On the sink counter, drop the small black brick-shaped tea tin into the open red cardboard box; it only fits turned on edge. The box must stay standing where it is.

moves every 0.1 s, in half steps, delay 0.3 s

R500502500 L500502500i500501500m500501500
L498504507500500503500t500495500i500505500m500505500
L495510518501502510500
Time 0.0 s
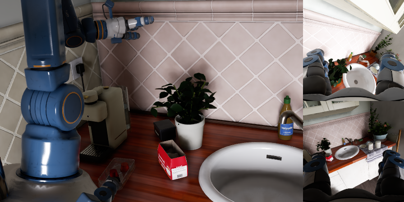C523 R488589358571507570566525429115t500428616i515570617m485570617e410519329 L486559548592507538537461416115t500572616i515429617m485429617e436502471

L492516534502504517500t500495500i500505500m500505500
L488522547501504526500t500498501i500501501m500501501
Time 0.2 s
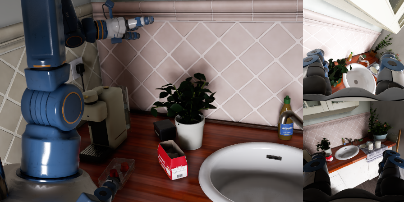C523 R488589358571507570566525429115t500428616i515570617m485570617e410519329 L486559548592507537537461416115t500572616i515430617m485430617e436502471

L486530557501506531500t500491503i500507502m500507502
L483534563501506534500t500497501i500502501m500502501
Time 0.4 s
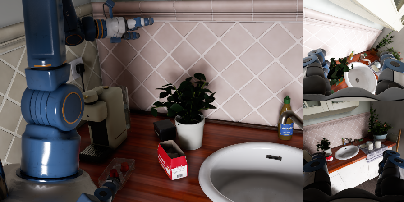C523 R488589358571507570566525429115t500428616i515570617m485570617e410519329 L485560551592512536538463415111t500568616i515434618m485434618e437502472

L485536564500506537500t500492501i500506501m500506501
L486538566499504538500t500489501i500509501m500509501
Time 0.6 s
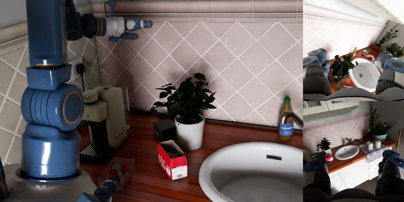C523 R488589358571507570566525429115t500428616i515570617m485570617e410519329 L484562556591521535540468414110t500567616i515435618m485435618e438503476

L486542566498504537500t500488502i500510502m500510502
L486546563499504535500t500506498i500495498m500495498
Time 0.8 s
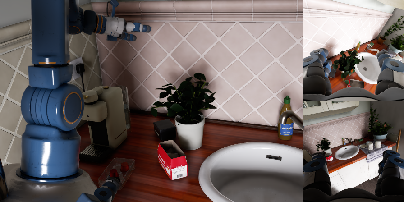C523 R488589358571507570566525429115t500428616i515570617m485570617e410519329 L482566564588534532542474413102t500563618i515438619m485438619e441505481

L487550564499504535500i500493498m500493498
L489554563496506535500
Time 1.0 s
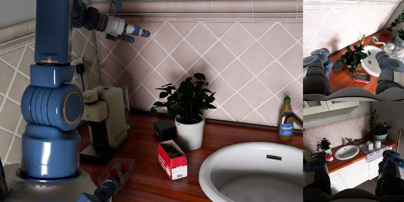C523 R488589358571507570566525429115t500428616i515570617m485570617e410519329 L481570571583546530544480412093t500557618i515442619m485442619e443507486

L490562562495506537500
L492570563495504537500
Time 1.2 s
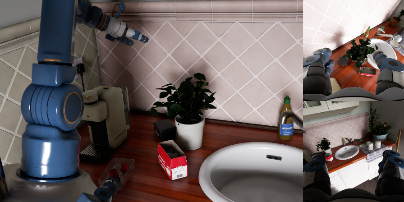C523 R488589358571507570566525429115t500428616i515570617m485570617e410519329 L479575578577558529544485412092t500557619i515443620m485443620e445509492

L496576559495504534500
L499584554494506532500
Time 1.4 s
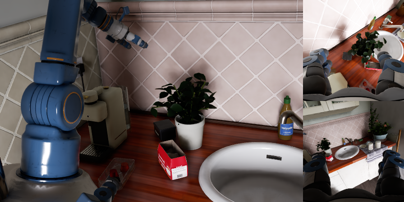C523 R488589358571507570566525429115t500428616i515570617m485570617e410519329 L478582585569568525544489411103t500564617i515438618m485438618e448513499

L503590548494506529500
L504594544494504527500
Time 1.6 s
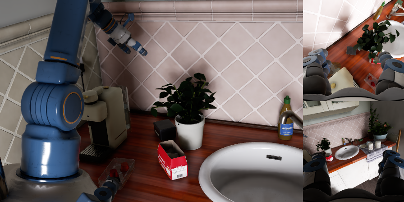C523 R488589358571507570566525429115t500428616i515570617m485570617e410519329 L477589592559578523543494410106t500565616i515437618m485437618e451519506

L508598536493504522500
L512600526490506519500
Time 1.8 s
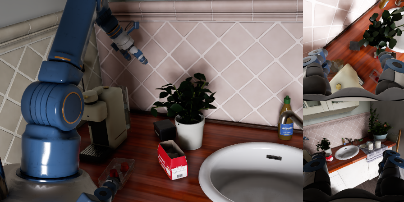C523 R488589358571507570566525429115t500428616i515570617m485570617e410519329 L478599598549585519541496409106t500565616i515437618m485437618e454526513

L516602518489506515500
L519602513491504511500
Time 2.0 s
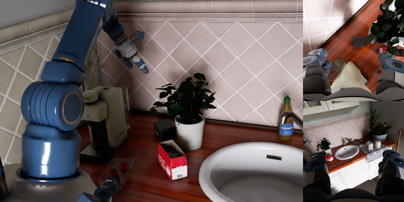C523 R488589358571507570566525429115t500428616i515570617m485570617e410519329 L478610603541590516540498408106t500565616i515437618m485437618e458534520

L522602507491502508500
L524602500491502505500
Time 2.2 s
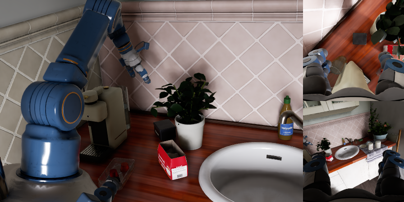C523 R488589358571507570566525429115t500428616i515570617m485570617e410519329 L480621606535593511538496407106t500565616i515437618m485437618e460543525

L526600496489502502500
L527596492489500499500
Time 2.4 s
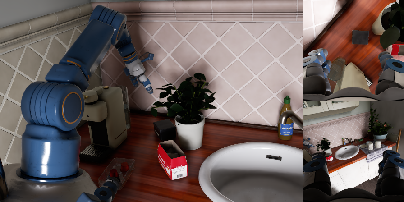C523 R488589358571507570566525429115t500428616i515570617m485570617e410519329 L482632607532595507537494407106t500565616i515437618m485437618e462552530

L523584490492500499500
L520568490493500498500
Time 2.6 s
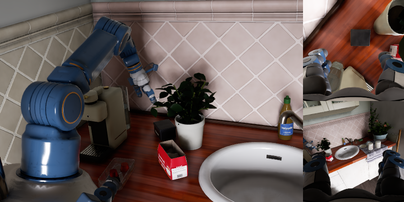C523 R488589358571507570566525429115t500428616i515570617m485570617e410519329 L485643607530595502536491407106t500565616i515437618m485437618e464562533

L515550492495500497500
L509532495
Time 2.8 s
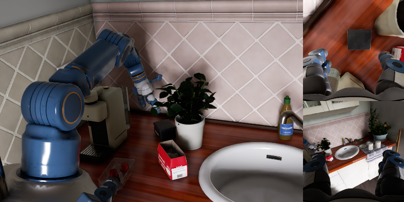C523 R488589358571507570566525429115t500428616i515570617m485570617e410519329 L488654606530595498536487408106t500565616i515437618m485437618e464572535

L505516496
L502506499500500500500
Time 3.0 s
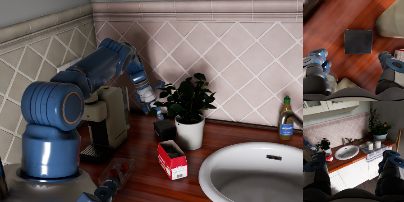C523 R488589358571507570566525429115t500428616i515570617m485570617e410519329 L490660604531595495536484408106t500565616i515437618m485437618e464579536

hold
hold
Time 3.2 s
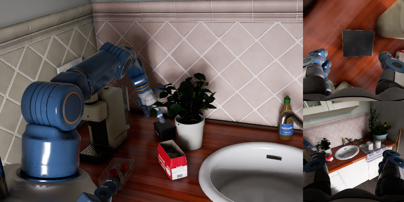C523 R488589358571507570566525429115t500428616i515570617m485570617e410519329 L491663604531595495536483408106t500565616i515437618m485437618e463582536

L500502500
L499508498500500503500t500499500
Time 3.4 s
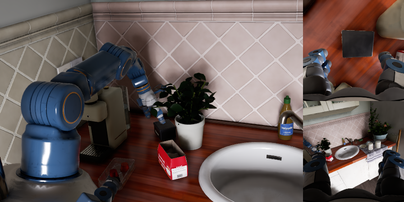C523 R488589358571507570566525429115t500428616i515570617m485570617e410519329 L491663604531595495536483408106t500565616i515437618m485437618e463582536

L497516497502502506500t500495501i500504501m500504501
L502524493504502505500t500499500i500499500m500499500
L509530492505500503500t500495501i500504501m500504501
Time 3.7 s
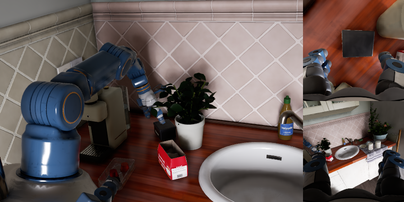C523 R488589358571507570566525429115t500428616i515570617m485570617e410519329 L491663604531595495536483408106t500565616i515437618m485437618e463583536

L516534491507498499500t500500499i500500499m500500499
L519536491508498493500t500498500i500502500m500502500
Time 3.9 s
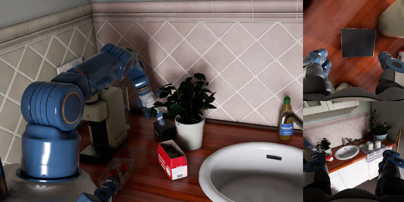C523 R488589358571507570566525429115t500428616i515570617m485570617e410519329 L491666603529596496535485408103t500563617i515438618m485438618e464583536

L519532494508498493500t500492501i500506501m500506501
L514530495506498495500t500499499i500502499m500502499
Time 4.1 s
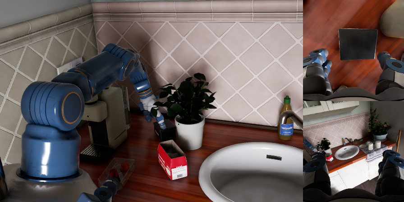C523 R488589358571507570566525429115t500428616i515570617m485570617e410519329 L492669602528596498536488407101t500562617i515438618m485438618e466583535

L510522496t500498500i500501500m500501500
L506516498t500494500i500504500m500504500
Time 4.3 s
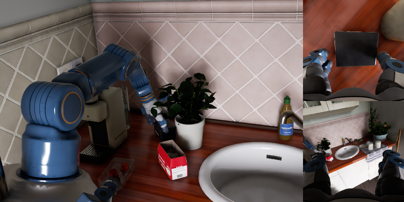C523 R488589358571507570566525429115t500428616i515570617m485570617e410519329 L494673602531595501536489407100t500561616i515439618m485439618e467583535

L504510499t500502499i500499499m500499499
hold
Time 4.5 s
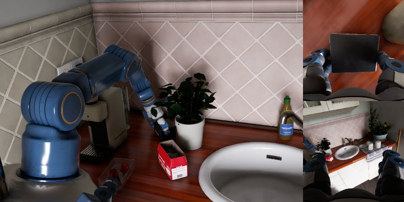C523 R488589358571507570566525429115t500428616i515570617m485570617e410519329 L496676601532595503537490407094t500558617i515442618m485442618e468584534

hold
Lt500498500i500502500m500502500
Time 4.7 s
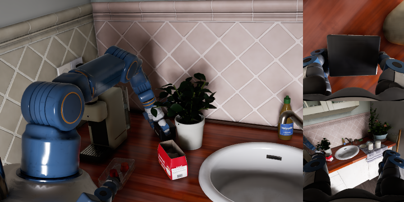C523 R488589358571507570566525429115t500428616i515570617m485570617e410519329 L497677601532595503537490407092t500557617i515442618m485442618e468585534

Lt500491500i500508500m500508500
Lt500487500i500512500m500512500
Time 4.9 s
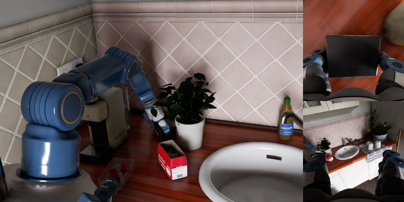C523 R488589358571507570566525429115t500428616i515570617m485570617e410519329 L497677601532595503537490407094t500559616i515442617m485442617e468585534

Lt500488500i500512500m500512500
Lt500501500i500512500m500499500
Lt500497500i500501500m500503500
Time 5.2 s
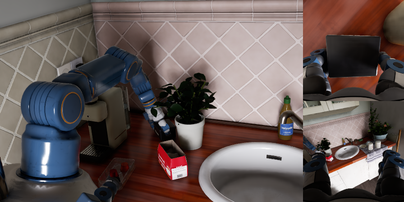C523 R488589358571507570566525429115t500428616i515570617m485570617e410519329 L497677601532595503537490407091t500557616i515443617m485443617e468585534

Lt500491500i500505500m500507500
Lt500484499i500507500m500511500
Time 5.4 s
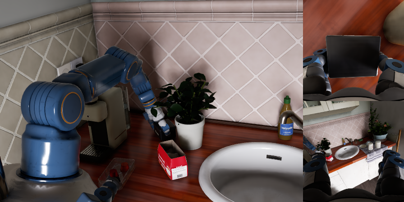C523 R488589358571507570566525429115t500428616i515570617m485570617e410519329 L497677601532595503537491407083t500554616i515450617m485447617e468585534

Li500510500m500512500
Lt500485499i500511500m500513500
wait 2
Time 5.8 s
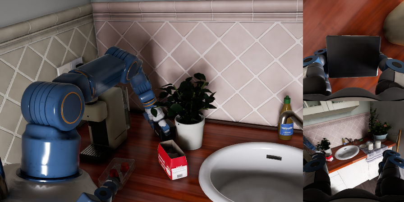C523 R488589358571507570566525429115t500428616i515570617m485570617e410519329 L497677601532595503537491407081t500551616i515449617m485447617e468585534

L497494500499498498500
L493486498499494498500
L486482493496486501500
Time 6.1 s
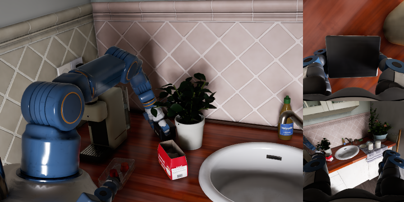C523 R488589358571507570566525429115t500428616i515570617m485570617e410519329 L497677601532595503537491407080t500551616i515449617m484447617e468585534

L481480487494480502500
L474482483493474504500
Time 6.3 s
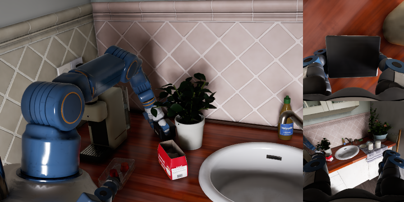C523 R488589358571507570566525429115t500428616i515570617m485570617e410519329 L496676601533594503538490408080t500551616i515449617m484447617e468585534

L472486480490468504500
L469494477490464504500
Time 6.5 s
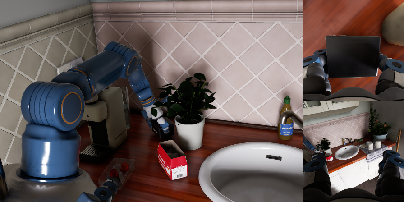C523 R488589358571507570566525429115t500428616i515570617m485570617e410519329 L495674600532595503544488411080t500551616i515449617m484447617e468581534

L470498475490464504500
L475498471490466504500
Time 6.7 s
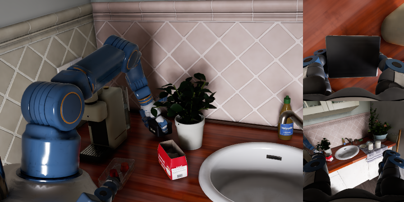C523 R488589358571507570566525429115t500428616i515570617m485570617e410519329 L492672598530595504553487417080t500551616i515449617m484447617e469576533

L476498470490466504500
L476498470488466505500
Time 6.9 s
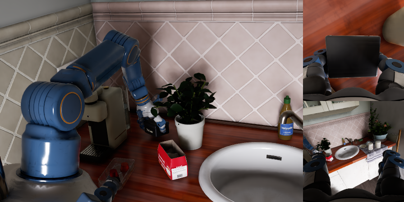C523 R488589358571507570566525429115t500428616i515570617m485570617e410519329 L488671595528596504565484426080t500551616i515449617m484447617e469572532

L478498469488466505500
L479498468490466504500
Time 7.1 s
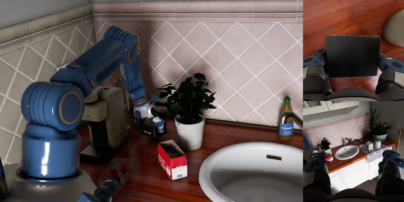C523 R488589358571507570566525429115t500428616i515570617m485570617e410519329 L486671592527596504574482436080t500551616i515449617m484447617e470569531

L479496468490464504500
L482496465487466503500
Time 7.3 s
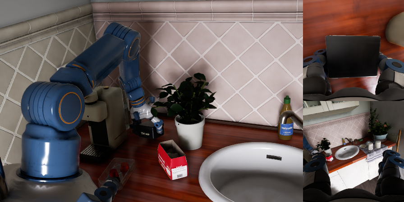C523 R488589358571507570566525429115t500428616i515570617m485570617e410519329 L483670588524597503583481447080t500551616i515449617m484447617e471566530

L484494466487466503500
L485494465487466503500
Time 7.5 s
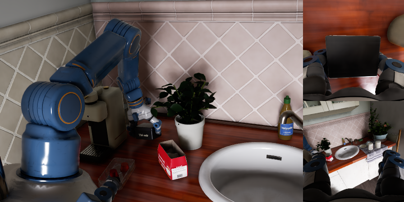C523 R488589358571507570566525429115t500428616i515570617m485570617e410519329 L481670585523597503589480460080t500551616i515449617m484447617e472563529

L487494464486466502500
L488492465486466502500
